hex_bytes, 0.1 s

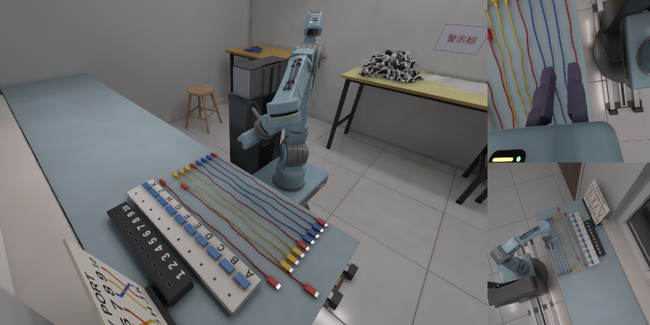R 24 399 640, -45 77 44, 69 -1 72, 15. Base. Camera 555, 1 60 80, 100 -2 0

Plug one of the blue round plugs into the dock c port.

87B76D8E47FB86A803C92800800800
